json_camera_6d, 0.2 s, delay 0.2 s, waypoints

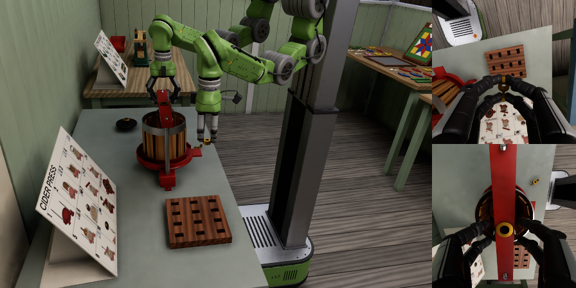R -198 -171 1257, -5 88 48, 98 -5 20, 48, tips 18 -32 146, 18 33 146, -18 33 147, -18 -31 146. L -25 -21 966, -4 87 49, -3 49 -87, 0, tips 18 7 147, 18 -8 147, -18 -8 146, -18 7 146. Base. Camera 765, 6 -87 -48
{"right": {"position": [-0.198, -0.171, 1.257], "rotation": [-0.204, -0.480, 0.853, 0.977, -0.051, 0.205], "gripper": 0.048, "thumb": [0.018, -0.032, 0.146], "index": [0.018, 0.033, 0.146], "middle": [-0.018, 0.033, 0.147], "ring": [-0.018, -0.031, 0.146]}, "left": {"position": [-0.025, -0.021, 0.966], "rotation": [0.999, 0.051, 0.000, -0.025, 0.486, -0.874], "gripper": 0.000, "thumb": [0.018, 0.007, 0.147], "index": [0.018, -0.008, 0.147], "middle": [-0.018, -0.008, 0.146], "ring": [-0.018, 0.007, 0.146]}, "base": [0.000, 0.000, 0.000]}

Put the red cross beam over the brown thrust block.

{"right": {"position": [-0.197, -0.235, 1.316], "rotation": [-0.084, -0.486, 0.870, 0.995, 0.008, 0.100], "gripper": 0.050, "thumb": [0.018, -0.033, 0.146], "index": [0.018, 0.033, 0.146], "middle": [-0.018, 0.033, 0.146], "ring": [-0.018, -0.033, 0.146]}, "left": {"position": [-0.122, -0.066, 1.037], "rotation": [0.969, -0.066, 0.239, 0.241, 0.482, -0.842], "gripper": 0.000, "thumb": [0.018, -0.011, 0.138], "index": [0.018, 0.018, 0.132], "middle": [-0.018, 0.015, 0.134], "ring": [-0.018, -0.014, 0.134]}, "base": [-0.001, 0.001, 0.000]}
